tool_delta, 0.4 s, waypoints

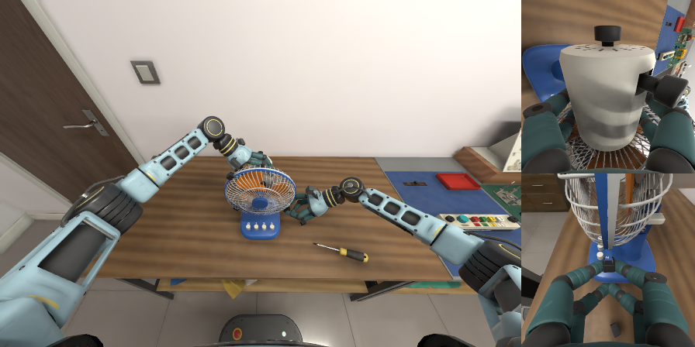R 110 562 332, -80 60 1, 1 0 100, 7, tips 19 -11 129, 19 13 130, -19 5 130, -19 -4 130. L -4 450 406, 65 75 -15, 76 -66 -1, 81, tips 19 47 131, 19 -50 131, -19 -49 131, -19 48 132. Base. Head 0 47. Camera 681, 0 73 68, 100 0 0

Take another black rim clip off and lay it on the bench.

R490503482500497499493t500534475i500452455m500456453r500544451 L500498500500500500478t500499500i500499500m500499500r500499500 B500500500
